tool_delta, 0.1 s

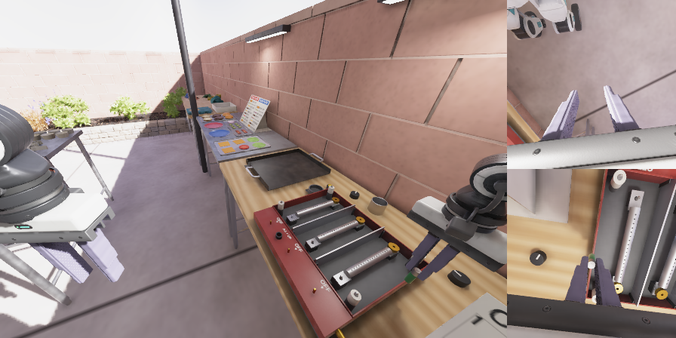R 383 403 212, 0 100 0, -39 0 92, 13. L -278 317 161, 0 100 0, -100 0 -3, 47. Base. Camera 1382, 0 52 85, 100 0 0

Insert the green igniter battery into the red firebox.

R537546495499500500496 L500500500500500500500 B500500500
